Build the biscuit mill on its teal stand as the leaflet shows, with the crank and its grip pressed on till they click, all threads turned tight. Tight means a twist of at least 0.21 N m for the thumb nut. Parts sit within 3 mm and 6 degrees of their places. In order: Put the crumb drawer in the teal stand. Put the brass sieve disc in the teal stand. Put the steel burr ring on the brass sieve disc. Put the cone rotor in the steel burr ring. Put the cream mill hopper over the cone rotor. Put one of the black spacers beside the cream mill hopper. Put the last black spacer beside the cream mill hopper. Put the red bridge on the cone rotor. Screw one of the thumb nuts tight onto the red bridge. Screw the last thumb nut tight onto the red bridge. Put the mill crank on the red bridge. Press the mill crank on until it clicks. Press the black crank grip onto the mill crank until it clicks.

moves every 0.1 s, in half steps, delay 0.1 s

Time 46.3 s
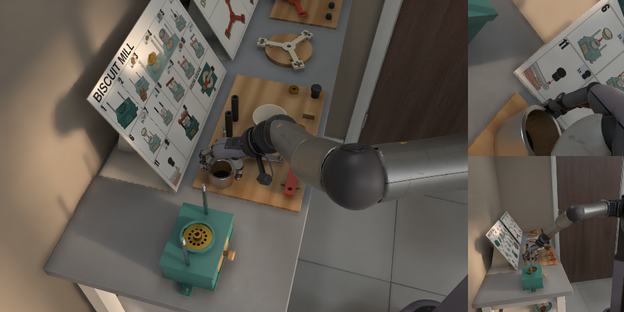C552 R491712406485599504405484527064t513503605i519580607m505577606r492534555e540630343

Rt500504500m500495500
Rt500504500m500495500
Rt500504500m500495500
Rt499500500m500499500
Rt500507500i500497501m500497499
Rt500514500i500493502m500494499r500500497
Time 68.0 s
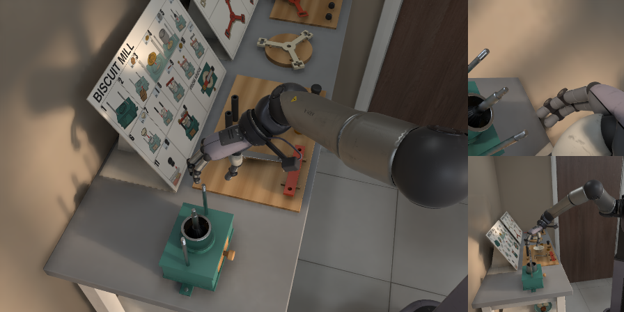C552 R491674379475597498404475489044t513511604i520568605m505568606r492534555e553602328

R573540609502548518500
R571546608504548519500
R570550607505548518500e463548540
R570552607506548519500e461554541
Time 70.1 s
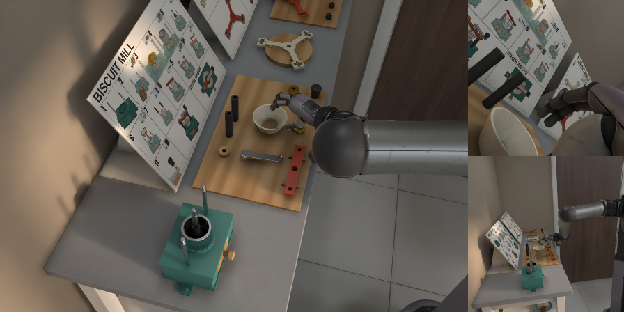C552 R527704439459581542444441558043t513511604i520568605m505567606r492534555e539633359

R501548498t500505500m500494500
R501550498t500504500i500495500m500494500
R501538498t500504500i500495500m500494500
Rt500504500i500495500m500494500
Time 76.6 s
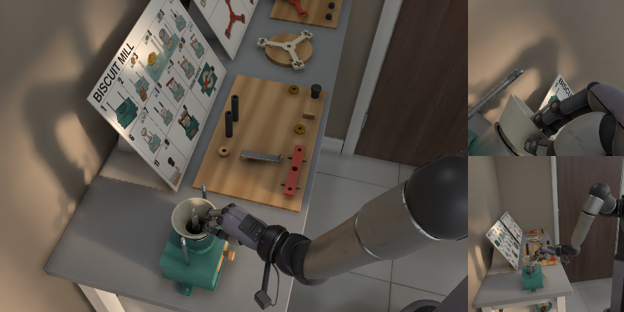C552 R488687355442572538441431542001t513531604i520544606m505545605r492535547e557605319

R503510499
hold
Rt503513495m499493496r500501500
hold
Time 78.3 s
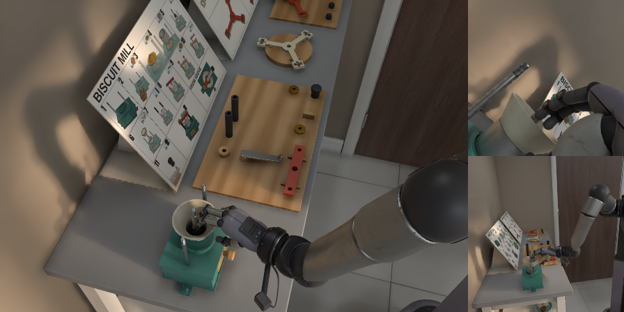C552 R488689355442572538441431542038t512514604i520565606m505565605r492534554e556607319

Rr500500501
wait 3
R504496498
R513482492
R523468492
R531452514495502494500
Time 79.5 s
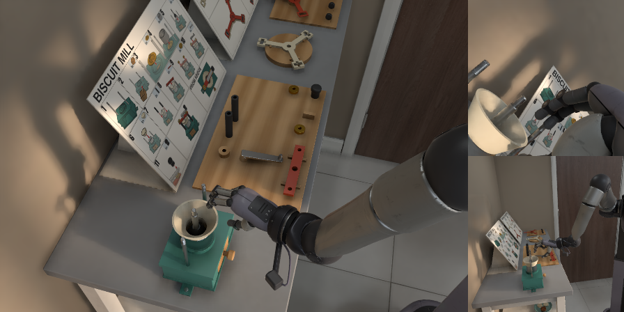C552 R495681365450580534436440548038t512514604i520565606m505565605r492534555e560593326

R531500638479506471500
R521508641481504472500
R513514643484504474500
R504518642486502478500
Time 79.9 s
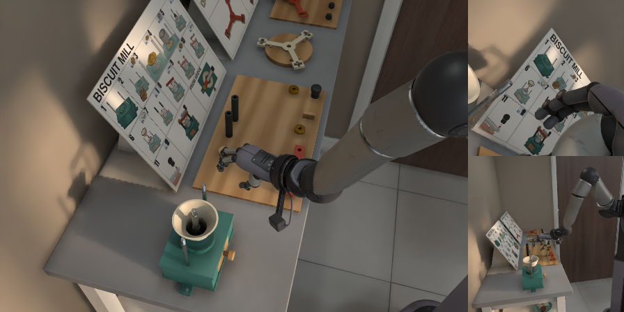C552 R498682386464590526429456555038t512514604i520565606m505565605r492534555e558586345

R497520641488502482500
R491522642490500486500
R488524643492498487500
R490526641
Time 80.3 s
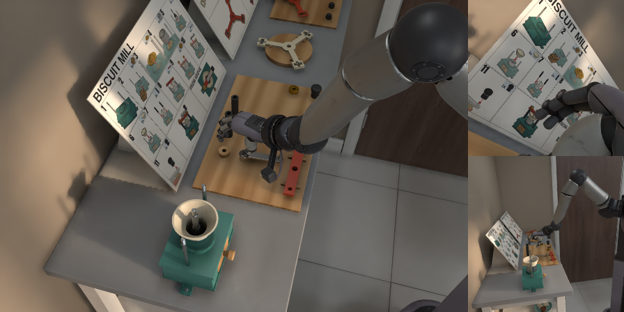C552 R497685408472594520426466558038t512514604i520565606m505565605r492534555e556587365

R491528640497496493500
R494528632
R496528621499496497500
R498526601
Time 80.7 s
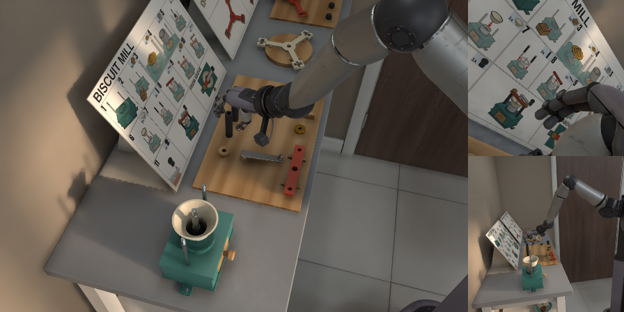C552 R495690428475595518424469557038t512514604i520565606m505565605r492534555e557593384

R501520576501496498500
R501512547
hold
hold
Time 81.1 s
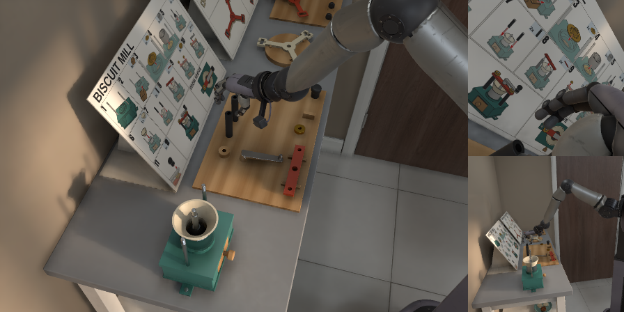C552 R495693438475595518422470555038t512514604i520565606m505565605r492534555e559597392

hold
hold
R500516500t500504500i500494499m500496500
R498534499501502503500t500505500i500493499m500495500
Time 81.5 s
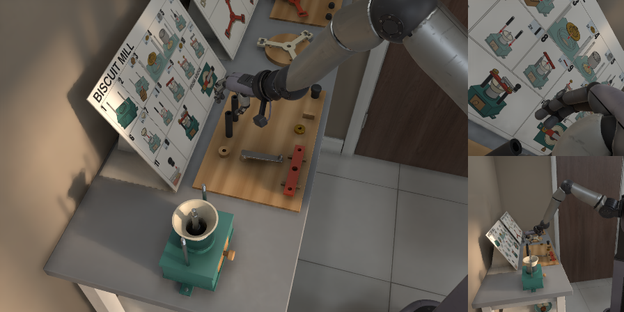C552 R495693439475595518422469555037t512514604i520564606m505564605r492534555e559598392

R499548497
R499550497t500504500i500496500m500495500
R501536498t500503500i500496500m500495500
R501520498500500500500t500503500m500495500
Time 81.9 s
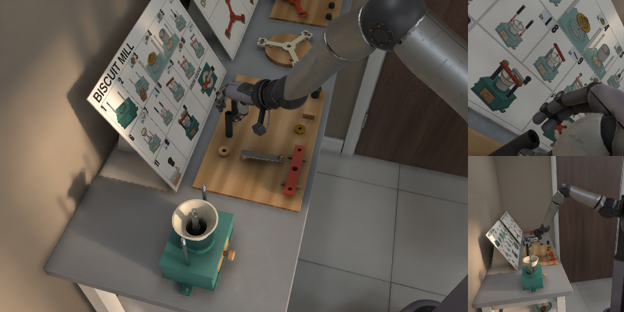C552 R495700439474595518423469556025t513519604i520557605m505558605r492534555e556604394

Rt500503500i500496500m500495500
Rt500504500i500496500m500495500
Rt500504500i500496500m500495500
Rt500504500i500496500m500495500
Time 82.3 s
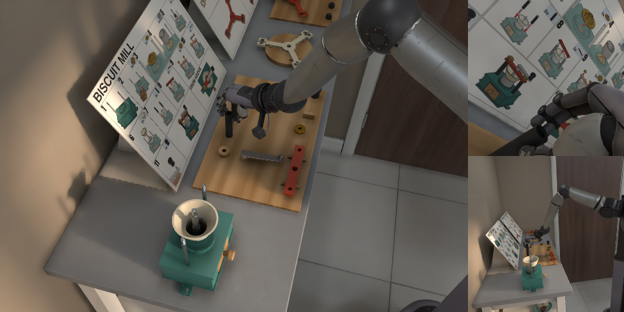C552 R495701439475595518423469556016t513523604i520552605m505552605r492534555e556604394

Rt500504500i500496500m500495500
Rt500499500i500496500m500495500
Rt500503499i499499499m500498499
Rt501510497i499497498m500497497r500500499
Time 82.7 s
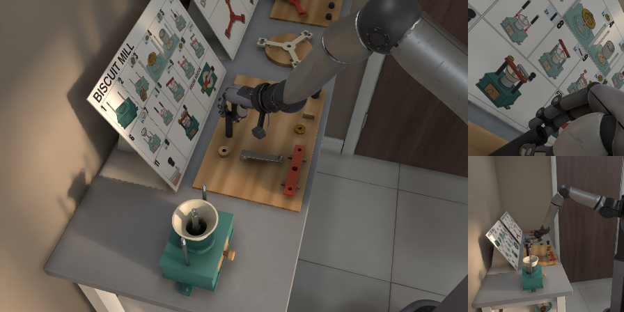C552 R495701439475595518423469556013t513523605i520549605m505548606r492534555e556604394

Rt502518495i499495498m500495497r500500497
Rt501518495i499494498m500494497
Rt501516495i499493498m500493497
Ri498491497m499491496r500500498
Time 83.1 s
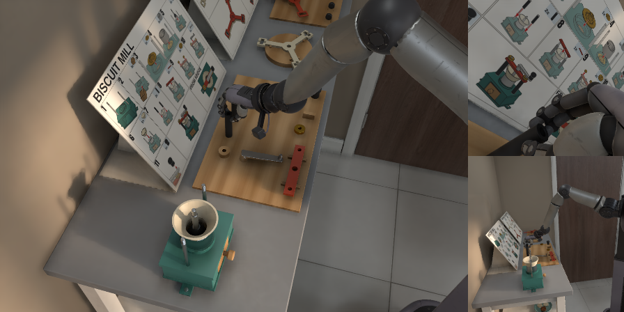C552 R495701439475595518423469556010t513527604i520550605m505549605r492534552e556604394

R501494498r500500498
R501474498r500500498
R501452496
R496424478500494500500r500500498
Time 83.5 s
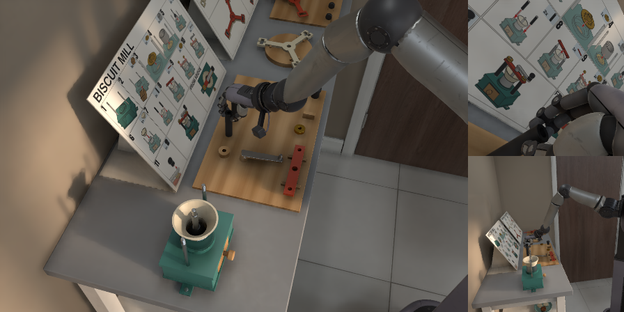C552 R495699439475595518423469556010t513527604i520550605m504548605r492534550e557602393

R492404455500488500500
R485396426499480497500
R480398403499476497500m500493497r500501499
R476404388499472497500
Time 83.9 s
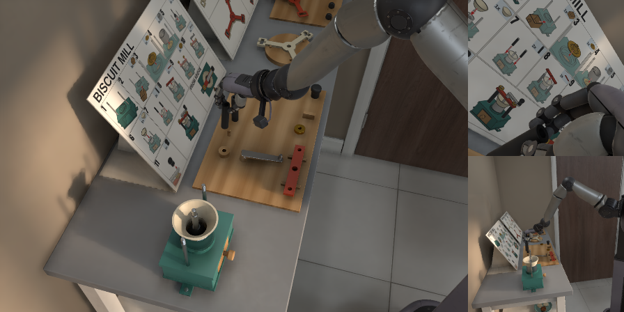C552 R493684430474595516418470549009t513527604i520549605m504548605r492534549e561591387

R471410380499472497500
R469414376499470497500
R467418372498470496500t500515495r500501499
R465422368498470496500
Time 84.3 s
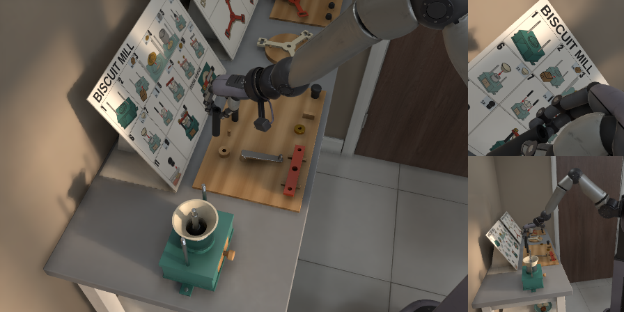C552 R488671411473596511411471536009t513527604i520549605m504548605r492535548e566581379

R464426366498470496500
R464432363499470497500
R465438361499470497500
R467446358499472497500
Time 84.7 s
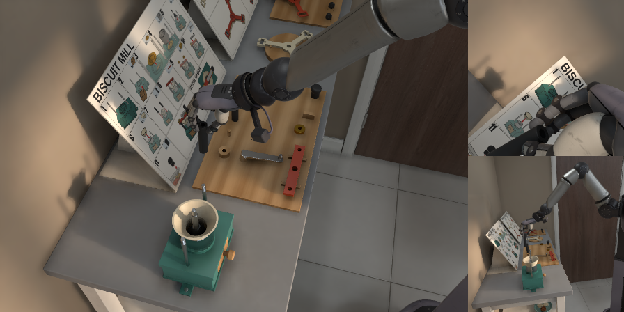C552 R482661390474596506406473522009t512527604i520549605m504548605r492535547e570576370

R471454356499472497500
R475464351499470497500
R480476350498470496500
R485492353498472496500
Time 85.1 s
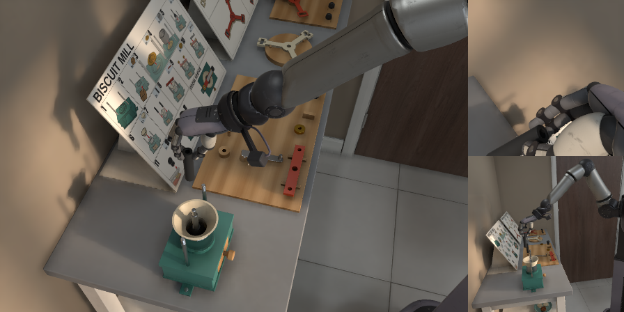C552 R478655368475597502404475507009t512527604i520549605m504548605r492535547e571574362

R490508364499474497500
R494518386499478497500
R497522413499482497500
R500516447
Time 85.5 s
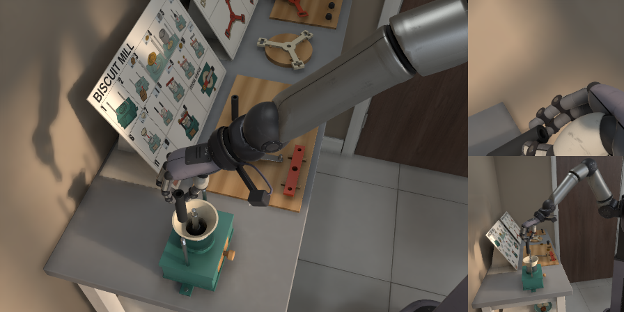C552 R476657349477597499403477496009t512527604i520549605m504548605r492535547e569575356

hold
R502504490
hold
hold
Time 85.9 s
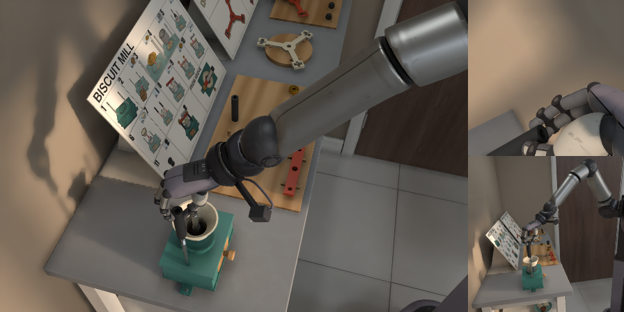C552 R476658346477597498403477493009t512527604i520549605m504548605r492535547e568576355

hold
hold
R503502499497498501500
R503506499
R503510499
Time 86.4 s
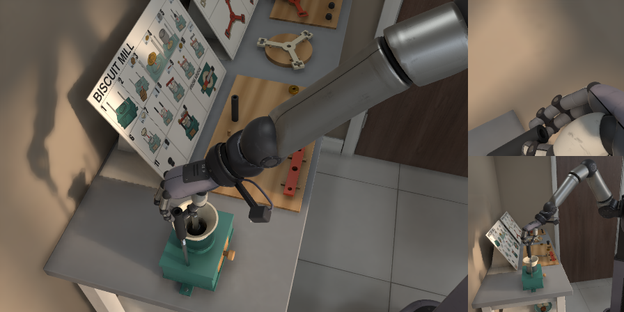C552 R476658346477597497403477493009t512527604i520549605m504548605r492535547e567576356

R503512499
R504514498
R502514497
R501514498
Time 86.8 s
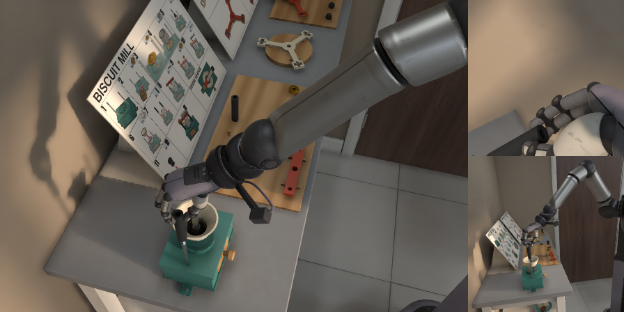C552 R476661346477597497403477493009t512527604i520549605m504548605r492535547e566577356

R501512498
R503508499
R503504499
hold
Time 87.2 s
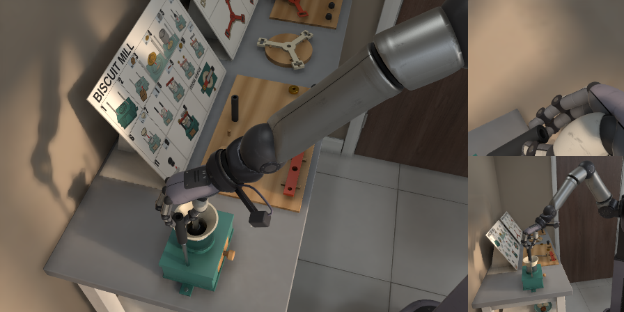C552 R476663346477597497403477493009t512527604i520549605m504548605r492535547e565578356

hold
hold
R501520498
R501540498
R501562498
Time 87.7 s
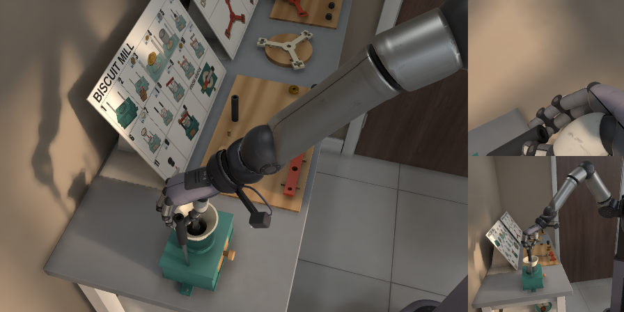C552 R476665346477597497403477493009t512527604i520549605m504548605r492535547e564579356

R501574498
R501582498
R501582498
R503572499
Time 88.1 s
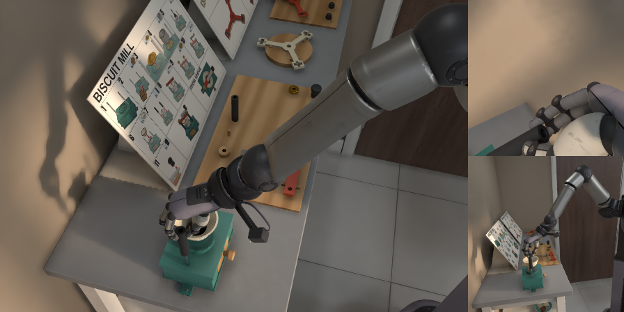C552 R476677346477597497403477493009t512527604i520549605m504548605r492535547e558584354

R503564499
R503550499
R503536499
R501522498
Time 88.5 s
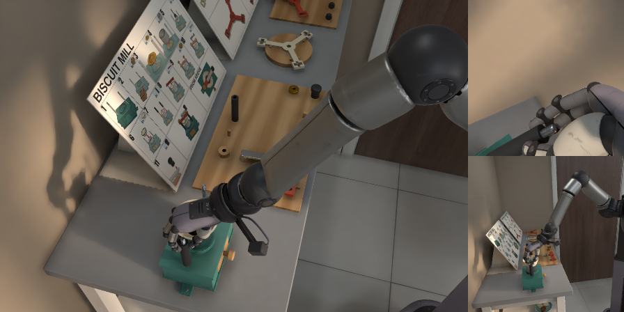C552 R476686346477597497403477493009t512527604i520549605m504548605r492535547e554590353

hold
hold
hold
hold
Rt500507498i499496499m500496499
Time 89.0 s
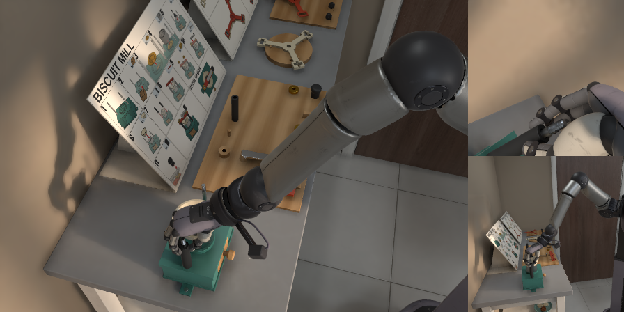C552 R476687346477597497403477493011t512526604i520550606m504549606r492535547e553591353

Rt500501500i500500501m500499500
Rt500498500i500502500m500501500
Rt500497500i500503500m500503500
Rt500497499i500504499m500504499
Rt500492500i500509500m500511500r500499502
Rt500489500i500512500m500514500r500499504
R503496499t501492500m501511500r500498505
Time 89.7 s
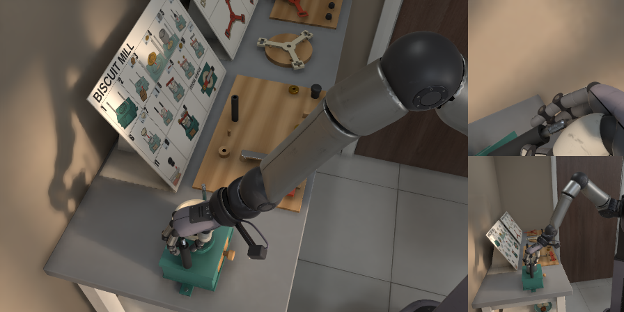C552 R476687346477597497403477493023t512521604i520556605m504556605r492535548e553591353

Rr500499505
Rt500499500r500500504
Rr500500503
hold
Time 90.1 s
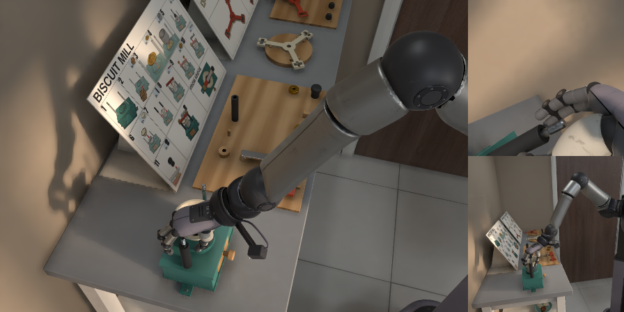C552 R476687346477597497403477493037t513514604i520564605m505564605r492534554e553591353

hold
hold
R503486499
R503466499
R504438505499502502500
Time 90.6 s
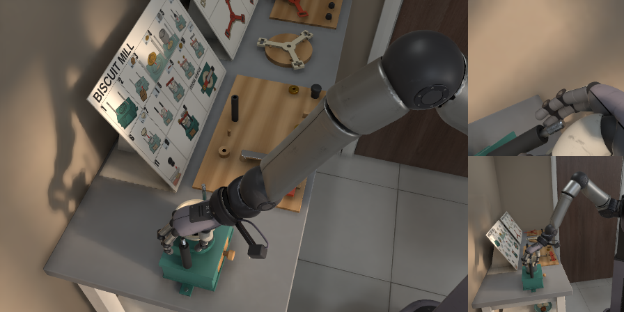C552 R476686346477597497403477493037t512514604i520564605m505564605r492534555e554590353

R507412517498508503500
R515406545499516504500
R526422582499526509500
R533450613499534509500
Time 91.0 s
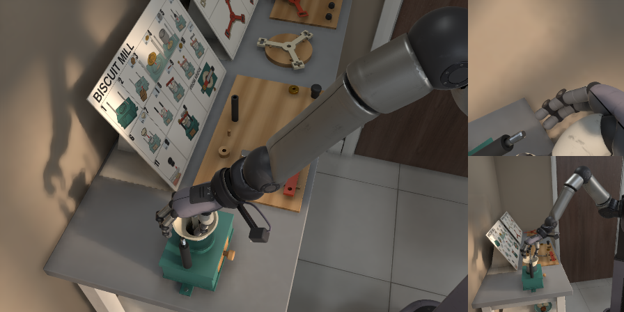C552 R477673351475597498403474499037t512514604i520564605m505564605r492534555e561582355

R537476636499538512500
R537496643500540510500
R539508644500540510500
R539516644502542508500
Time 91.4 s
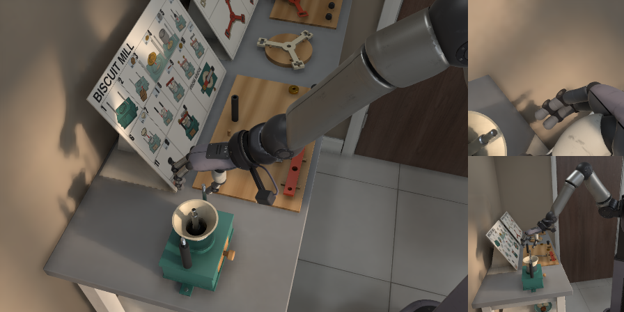C552 R482671373469595503407469519037t512514604i520564605m505564605r492534555e564579359

R537520643503542507500
R536526644504542505500
R534530643502540504500
R533532642503540502500
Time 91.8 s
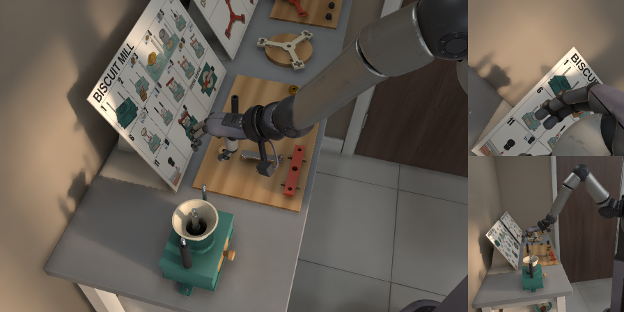C552 R488675395468594510414466538037t512514604i520564605m505564605r492534555e562581365

R533534642503540502500
R531536641503542499500
R529540640501542498500
R527542640502542497500
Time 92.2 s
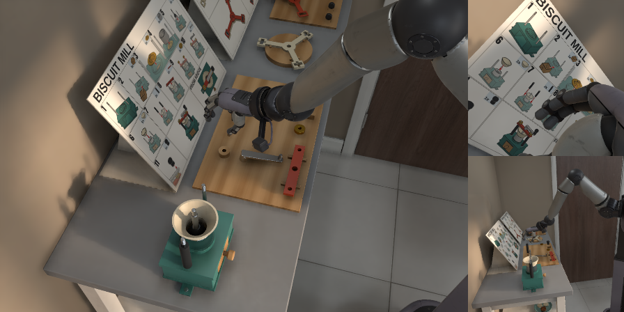C552 R492680418470594518424466556037t512514604i520564605m505564605r492534555e557587371

R527544640501542496500
R526544638501540496500
R524544631499538494500
R522540615501534496500
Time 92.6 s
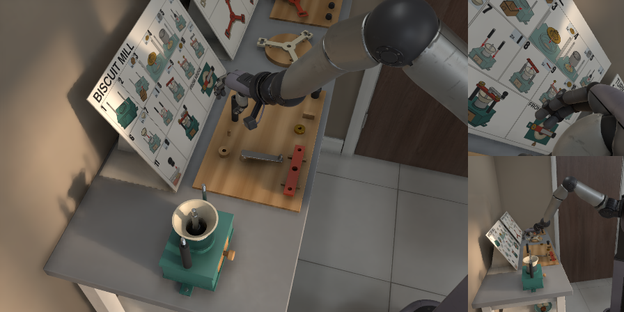C552 R496688439477595523437468571037t512514604i520564605m505564605r492534555e552596377

R518534590499528497500
R513522562499520497500
R508512535
hold
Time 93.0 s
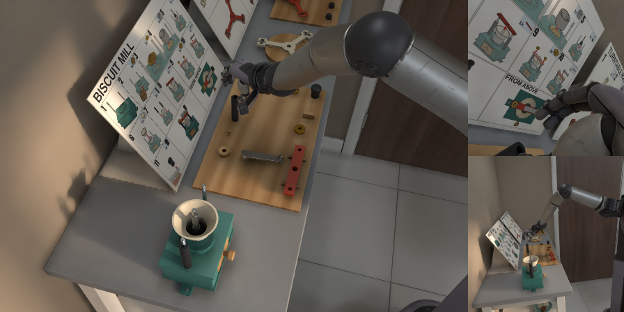C552 R498692451482595525446469578037t512514604i520564605m505564605r492534555e549604380

R504500505
hold
hold
hold
R502516497502500501500t500505500i500495500m500495500
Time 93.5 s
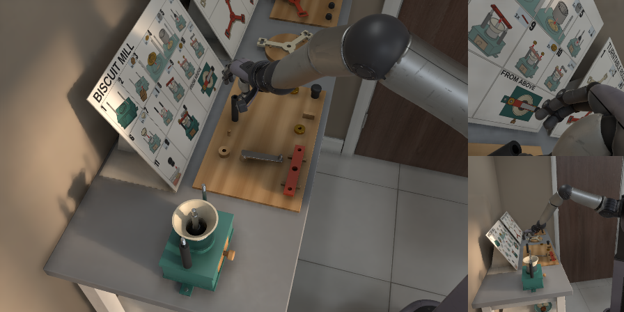C552 R498693452483595525446469579037t512514604i520564605m505564605r492534555e549605381

R503534495
R503548495i500495500m500495500
R502548497t500504500i500495500m500495500
R502536497i500495500m500495500
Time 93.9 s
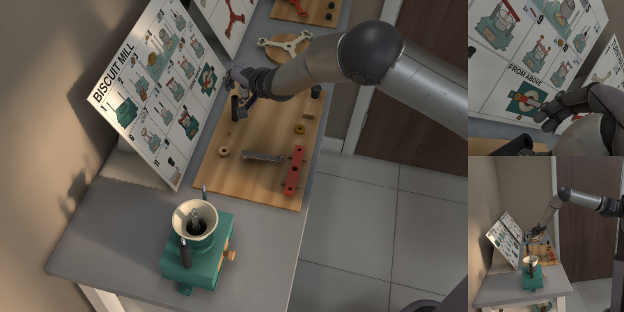C552 R499699452482595526446469578027t512519604i520559605m505559605r492534555e547609381

Rt500503500i500495500m500495500
Rt500503500i500495500m500495500
Rt500503500i500495500m500495500
Rt500504500i500495500m500495500
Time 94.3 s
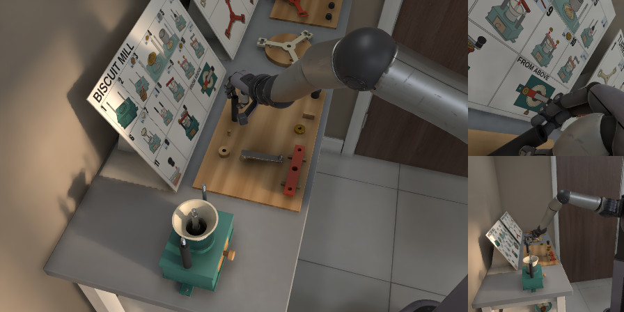C552 R499701452482595526446469578018t513523604i520553605m505553605r492534555e547611382

Rt500504500i500495500m500495500
Rt500502500i500495500m500495500
Rt500503499i499498499m500499499
Rt501510497i499496498m500497498r500500499
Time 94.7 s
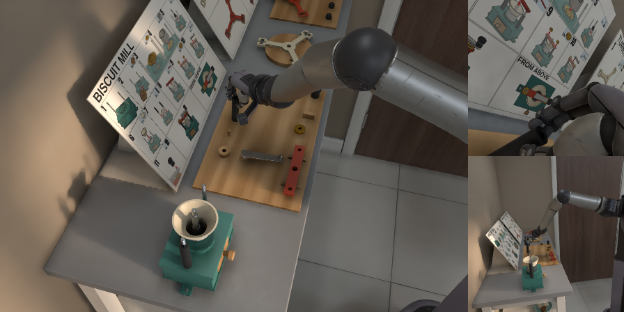C552 R499701452482595526446469578013t512523605i520549606m505549606r492534555e547611382

Rt502517495i498494497m500494496r500500497
Rt502517494i499493497
Rt502516495i498491497m499492497
Rr500500498
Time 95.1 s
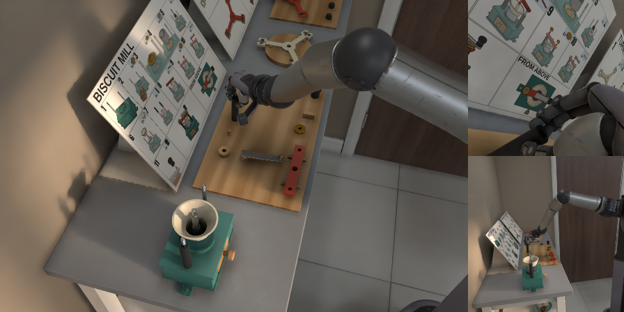C552 R499701452482595526446469578010t513526604i520550605m506549605r492534552e547611382

Rr500500498
R500494500t501515495r500500498
R500478500
R501454496t500515495m500494497r500500498
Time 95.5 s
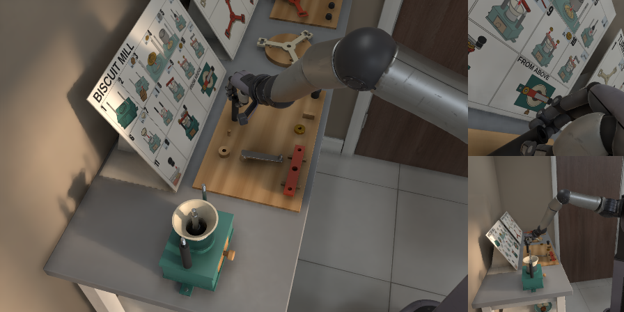C552 R499701452482595526446469578010t514526604i520549605m504548605r492534550e547611382

R498430479500496500500
R495412458500490500500
R490408427498484499500r500501499
R486410405497480498500
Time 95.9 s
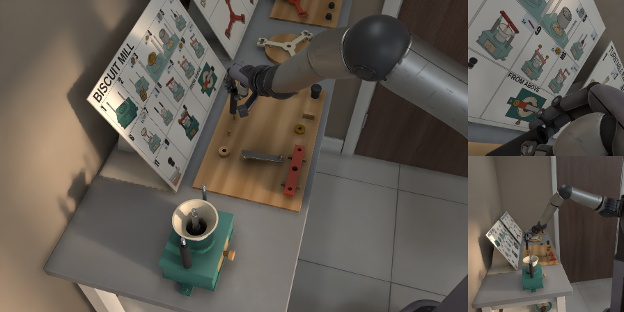C552 R498690447481595525443469576010t513526604i520549605m504548605r492534549e550601378

R483414388497478498500
R481420380497476498500
R480424374497476498500t499515495r499501499
R479428373498474496500
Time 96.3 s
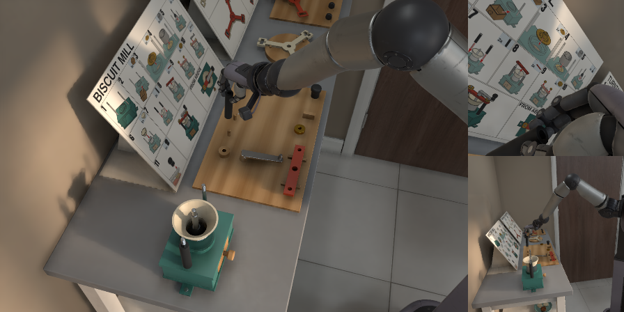C552 R494677429480596521434471569010t513526604i520549605m504548605r492535548e555588367

R478432370498474496500
R478434370498474496500
R478436368497476498500
R478440368497476498500
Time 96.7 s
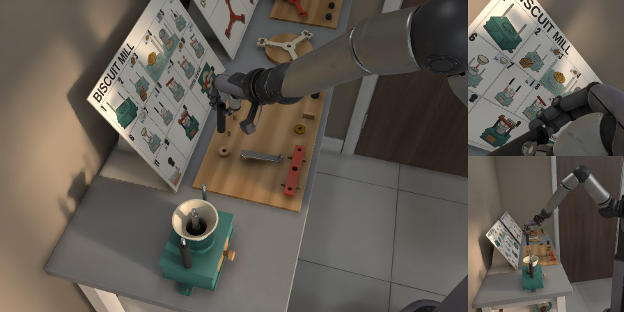C552 R491667409479596517425473560010t512526604i520549605m504548605r491536547e562581356

R477442365497476498500
R477448365498474496500
R478456368498476496500
R479468376498478496500
